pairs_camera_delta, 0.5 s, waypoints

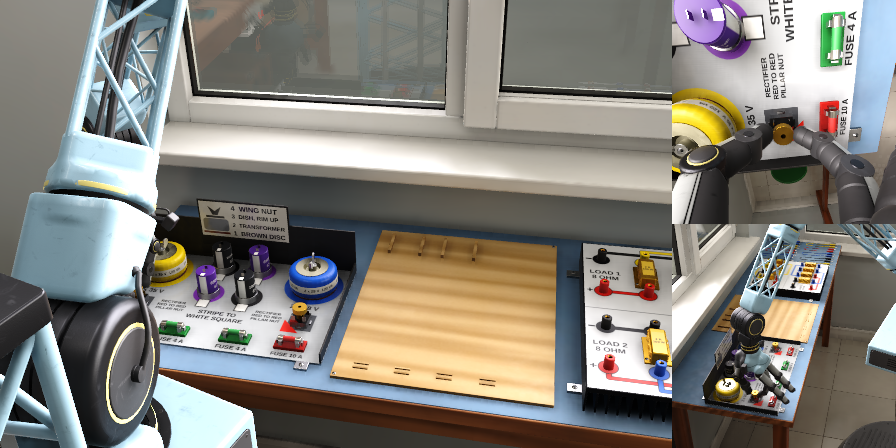R -352 104 1395, 3 88 48, -37 45 -81, 21, tips 0 -24 177, 30 125 157, 0 20 179, -30 125 157. Base. Camera 841, -4 -85 -52

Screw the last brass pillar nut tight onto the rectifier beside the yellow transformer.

position x=+0 y=+0 z=+0 rotation rx=+0.4 ry=+8.8 rz=+5.3 grip=-19 thumb thumb_x=+0 thumb_y=+30 thumb_z=-14 index index_x=+0 index_y=-12 index_z=+10 middle middle_x=+0 middle_y=-41 middle_z=-24 ring ring_x=+0 ring_y=-12 ring_z=+10 | base forward=+0 left=+0 turn_left=+0.0
